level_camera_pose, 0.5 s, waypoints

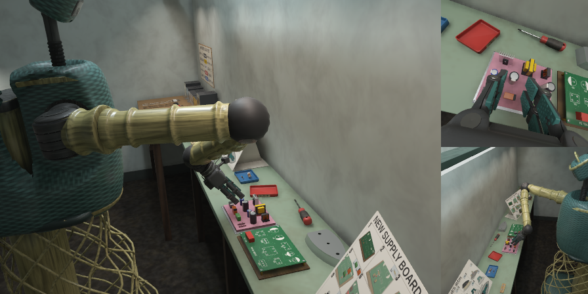R 11 687 1353, 61 78 14, 23 0 -97, 38. Camera 778, -2 34 94, 100 7 0
R503672588561578514523500403038

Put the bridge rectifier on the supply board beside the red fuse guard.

R500676601560578515523500403038
